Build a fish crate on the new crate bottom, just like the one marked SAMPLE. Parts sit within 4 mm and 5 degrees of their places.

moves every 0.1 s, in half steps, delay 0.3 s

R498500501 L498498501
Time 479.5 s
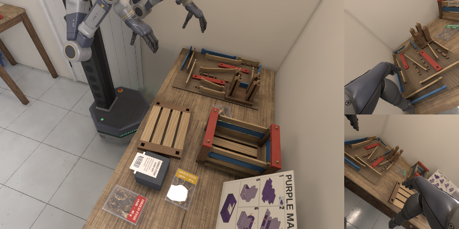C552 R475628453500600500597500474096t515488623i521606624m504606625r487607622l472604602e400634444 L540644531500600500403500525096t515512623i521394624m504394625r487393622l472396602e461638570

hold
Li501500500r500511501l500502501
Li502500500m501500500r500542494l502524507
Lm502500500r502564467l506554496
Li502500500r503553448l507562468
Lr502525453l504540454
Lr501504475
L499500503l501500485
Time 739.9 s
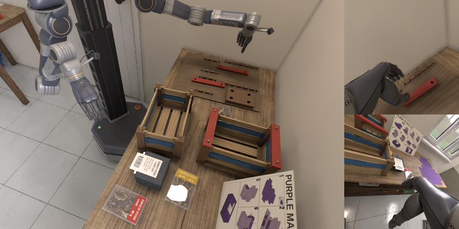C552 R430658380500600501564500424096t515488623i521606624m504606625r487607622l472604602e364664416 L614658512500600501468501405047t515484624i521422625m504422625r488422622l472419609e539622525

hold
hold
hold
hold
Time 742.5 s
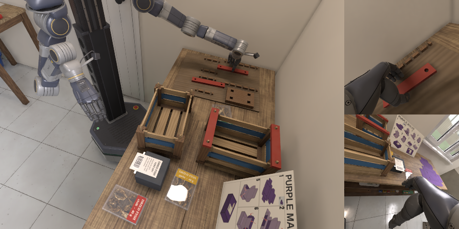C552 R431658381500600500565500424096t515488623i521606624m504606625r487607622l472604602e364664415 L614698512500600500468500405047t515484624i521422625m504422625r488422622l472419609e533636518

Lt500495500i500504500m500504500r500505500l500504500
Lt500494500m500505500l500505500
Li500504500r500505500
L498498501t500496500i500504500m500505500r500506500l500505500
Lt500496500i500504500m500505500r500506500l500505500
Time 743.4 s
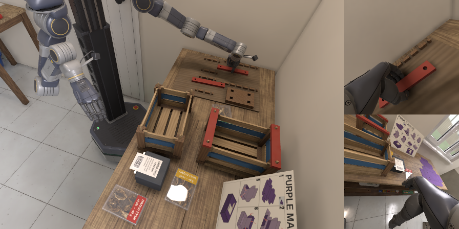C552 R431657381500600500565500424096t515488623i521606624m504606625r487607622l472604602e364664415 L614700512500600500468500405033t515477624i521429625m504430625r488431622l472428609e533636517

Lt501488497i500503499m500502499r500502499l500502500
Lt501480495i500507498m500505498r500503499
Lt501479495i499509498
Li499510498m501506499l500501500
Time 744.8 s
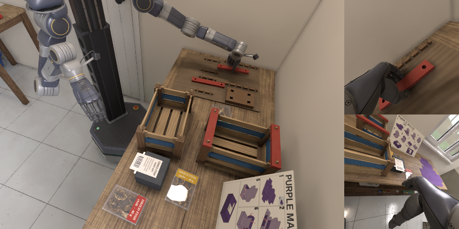C552 R431657381500600500565500424096t515488623i521606624m504606625r487607622l472604602e364664415 L614694512500600500468500405029t516475624i520430625m503432625r487433622l473434609e533635519

L487416488500508500500e505480522
L474418467500518500500e497488525
L458426448500530500500
L440446425500544500500
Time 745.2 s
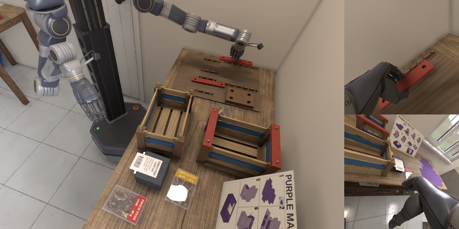C552 R431657381500600500565500424096t515488623i521606624m504606625r487607622l472604602e364664415 L613676511500600500465500406029t516475624i520430625m504432625r487433622l473434609e534631524

L428466406501556502500
L420478398501560502500e484520513
L420484397500562500500e489514509
L419486395498562501500e493512499
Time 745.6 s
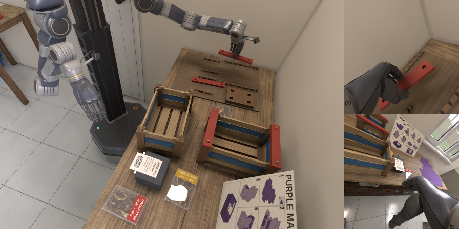C552 R430657381500600500565500424096t515488623i521606624m504606625r487607622l472604602e364664415 L601664495501600501438501422029t515475624i520430625m504432625r487433622l473434609e531633529

L416486394499562503500e498508490
L418484393501564502500e504504483
L418484393501564502500e508502477
L419484395498562501500e510498472
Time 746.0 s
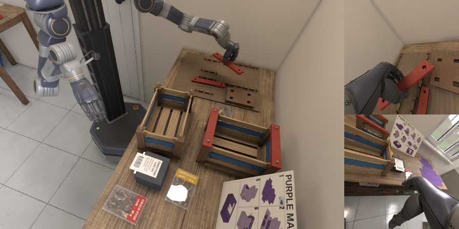C552 R430657381500600500565500424096t515488623i521606624m504606625r487607622l472604602e364664415 L583661473501600500409501458029t515475624i520431625m504432625r487433622l473434609e529636530

L420484397498562501500e514494466
L420484397498562501500e517490463
L419482395498562501500t498481495e519488456
L419482395500562500500e519486445
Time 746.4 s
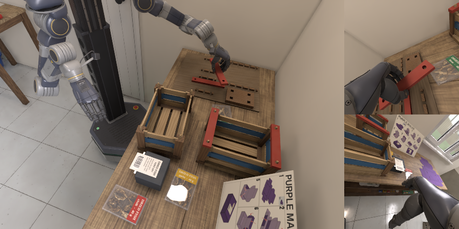C552 R430658381500600500565500424096t515488623i521606624m504606625r487607622l472604602e364664415 L566657449501600500400501505029t515475624i520431625m504432625r487433622l473434609e532635524

L420484397501562502500e517484441
L420482397499562503500e516480438
L420482397498562501500e512480433
L421482396498562501500e509476427
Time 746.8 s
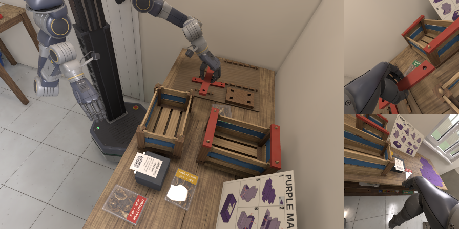C552 R430658381500600500565500424096t515488623i521606624m504606625r487607622l472604602e364664415 L548654426501600501414500551029t514475624i520431625m504432625r487433622l473434609e536632512

L421484396498562501500e504476425
L421482396498562501500e498476421
L421482396498560501500e492476415
L421482396498560501500e486472411
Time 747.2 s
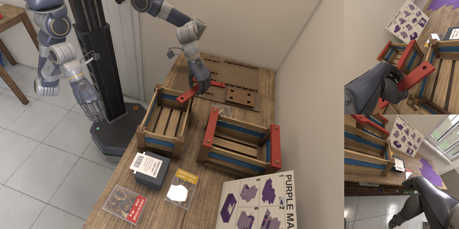C552 R430658381500600500565500424096t515488623i521606624m504606625r487607622l472604602e364664415 L530651403500600501447500585029t514475624i520431625m504432625r487433622l473434609e538627496

L421482396498562501500
L421482396498562501500
L423488400498560501500
L436510416498550501500
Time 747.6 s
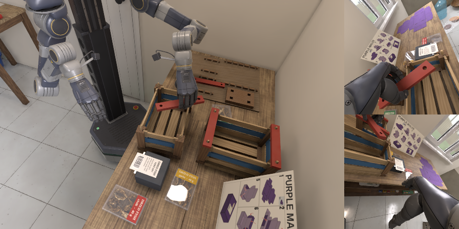C552 R430658381500600500565500424096t515488623i521606624m504606625r487607622l472604602e364664415 L513647380500600501491499600029t514475624i520431625m504432625r487433622l473434609e535620476

L452534435498538501500e455500443
L475550465498522501500e471512471
L493550488e485522495
L501532502e495518504
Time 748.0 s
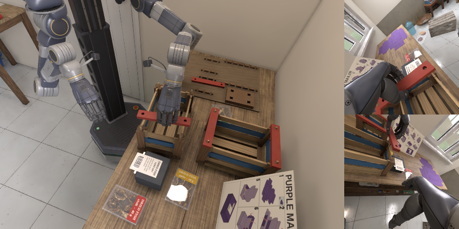C552 R430658380500600500565500424096t515488623i521606624m504606625r487607622l472604602e364664415 L498649361500600501529499596029t514475624i520431625m504432625r487433622l473434609e525617458

L501510504498500501500t501481495e501504502
Le501502502
hold
hold
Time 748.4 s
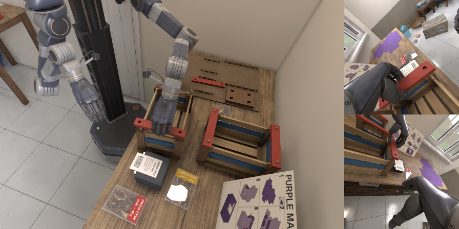C552 R430658381500600500565500424096t515488623i521606624m504606625r487607622l472604602e364664416 L497656360500600500533500594029t514475624i520431625m504432625r487433622l473434609e523620458

hold
hold
L501498504
L502498506
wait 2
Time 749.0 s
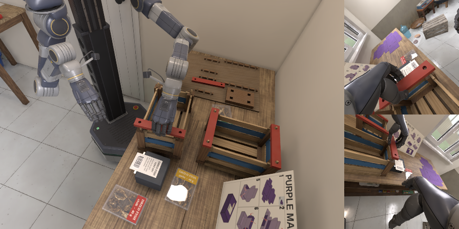C552 R430658381500600500565500424096t515488623i521606624m504606625r487607622l472604602e364664415 L497656359500600500533500594029t515475624i520431625m504432625r487433622l473434609e523620458

L501498502
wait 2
L500502500498496501500
L504504499496494501500
L503506501498496501500
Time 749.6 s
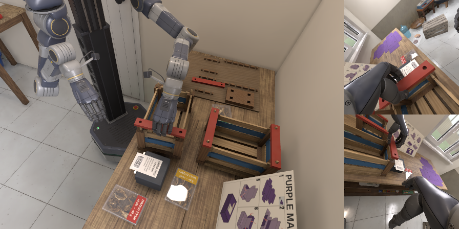C552 R430658381500600500565500424096t515488623i521606624m504606625r487607622l472604602e364664415 L498656360500600500533500594029t515475624i520431625m504432625r487433622l473434609e523620458

L501506502
L499510503
L501512502
L501514502
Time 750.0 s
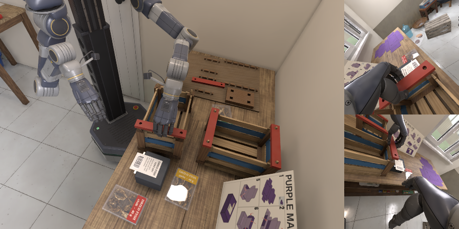C552 R430658381500600500565500424096t515488623i521606624m504606625r487607622l472604602e364664415 L498658359499600499530501595029t515475624i520431625m504432625r487433622l473434609e523622459

L499514503
hold
hold
hold
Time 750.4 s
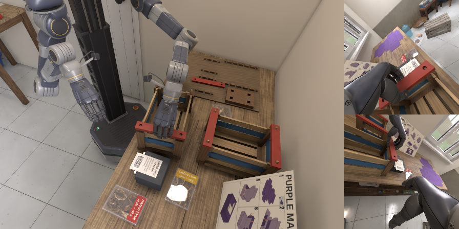C552 R430658381500600500565500424096t515488623i521606624m504606625r487607622l472604602e364664415 L498661359499600499530501595029t515475624i520431625m504432625r487433622l473434609e523623459

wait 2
L499510503
L499518503
L499514503
hold
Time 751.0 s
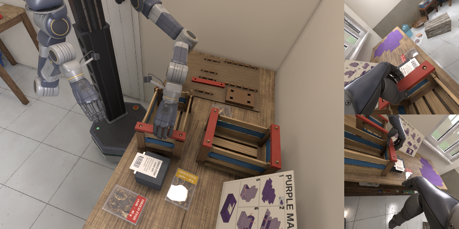C552 R430658381500600500565500424096t515488623i521606624m504606625r487607622l472604602e364664415 L498662359499600499530501595029t515475624i520431625m504432625r487433622l473434609e522624459

hold
Lt500486496i501507498m500505498r500502500
Lt500495499i500503499m500502499r500501500
Lt500501500i500499500m500499500r500499500l500499500
Lt500502500i499498500m500498500r500498500l500497500
Lt500503500i500496500m500496500r500496500l500496500
Lt500504500i500496500m500496500r500495500l500495500
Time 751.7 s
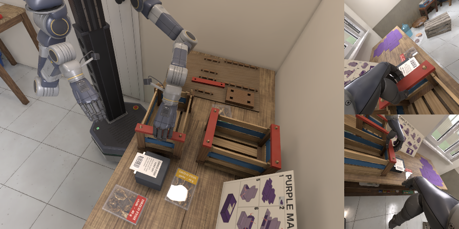C552 R430658381500600500565500424096t515488623i521606624m504606625r487607622l472604602e364664415 L498664359499600499530501595032t515477624i521430625m504431625r487432622l473434609e522625459

Lm500496500r500494500l500491500
Li500499500l500493500
hold
hold
L501468504
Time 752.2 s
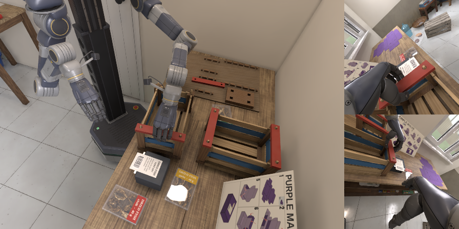C552 R430658381500600500565500424096t515488623i521606624m504606625r487607622l472604602e364664415 L498664359499600499530501595040t515481624i521426625m504426625r487426622l473426609e522625459

L504440511
L520432539e531474524
L538442569i500499500l500499500
L557466593500498500500
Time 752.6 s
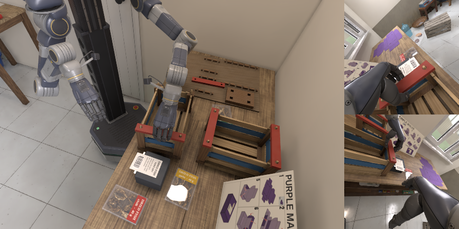C552 R430658380500600500565500424096t515488623i521606624m504606625r487607622l472604602e364664415 L498660359499600499530502595040t515481624i521426625m504426625r487425622l473423609e523622459

L564490610m500499500
L567500618e537526604
L566502616503500501500t500501500r500499499e529522605
L566502616e518522603
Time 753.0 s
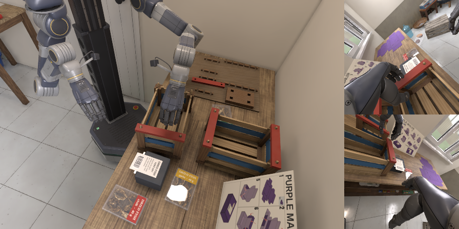C552 R430658381500600500565500424096t515488623i521606624m504606625r487607622l472604602e364664416 L508650375500600498529502596041t515481624i521425625m504426625r487425622l473423609e533624475

L566502616l500499500e506524601
L568500615502500499500e499520600
L566500616i500499500m500499500e493518595
L566500616e486516590
